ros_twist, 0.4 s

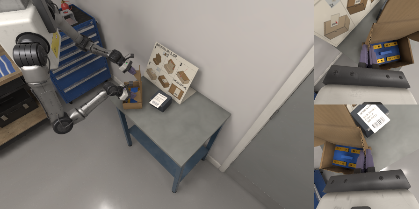R 447 -190 1007, 73 8 -68, 11 -99 0, 2. L 492 31 1007, 64 -36 -68, -49 -87 0, 2. Base. Camera 412 -1005 1949, 14 59 -79, 97 -25 -1

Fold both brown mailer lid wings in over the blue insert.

right_twist: {linear: {x: -0.013, y: 0.035, z: -0.008}, angular: {x: -0.02, y: -0.18, z: -0.66}}
right_gripper: {position: 0.000}
left_twist: {linear: {x: -0.026, y: -0.029, z: -0.009}, angular: {x: -0.06, y: -0.15, z: 0.64}}
left_gripper: {position: 0.000}
cmd_vel: {linear: {x: 0.000, y: 0.000}, angular: {z: 0.000}}
